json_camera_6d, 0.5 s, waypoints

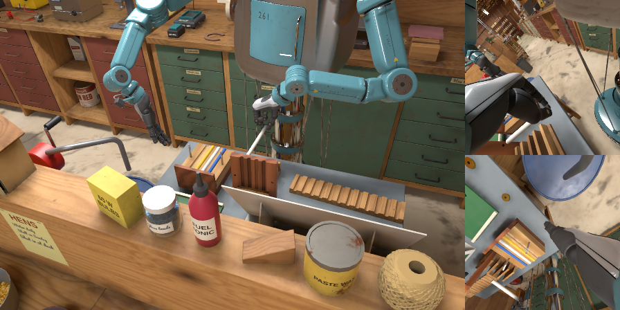R -190 -94 1159, 94 34 -4, -17 57 80, 30, tips 55 104 74, 27 144 97, 4 153 102. L 110 -97 1196, 8 75 66, 91 22 -36, 0, tips 15 -36 124, 16 -58 125, 7 -44 63. Base. Camera 835, -6 -76 -64
{"right": {"position": [-0.190, -0.094, 1.159], "rotation": [-0.291, 0.748, -0.596, -0.173, 0.572, 0.802], "gripper": 0.030, "thumb": [0.055, 0.104, 0.074], "index": [0.027, 0.144, 0.097], "middle": [0.004, 0.153, 0.102]}, "left": {"position": [0.110, -0.097, 1.196], "rotation": [0.414, -0.623, 0.664, 0.907, 0.221, -0.358], "gripper": 0.000, "thumb": [0.015, -0.036, 0.124], "index": [0.016, -0.058, 0.125], "middle": [0.007, -0.044, 0.063]}, "base": [0.000, 0.000, 0.000]}

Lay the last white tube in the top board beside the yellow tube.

{"right": {"position": [-0.190, -0.094, 1.159], "rotation": [-0.291, 0.748, -0.596, -0.172, 0.572, 0.802], "gripper": 0.030, "thumb": [0.055, 0.104, 0.074], "index": [0.027, 0.144, 0.097], "middle": [0.004, 0.153, 0.103]}, "left": {"position": [-0.054, -0.115, 1.183], "rotation": [0.397, -0.638, 0.659, 0.915, 0.218, -0.340], "gripper": 0.000, "thumb": [0.017, -0.048, 0.120], "index": [0.017, -0.047, 0.122], "middle": [0.007, -0.044, 0.063]}, "base": [0.000, 0.000, 0.000]}
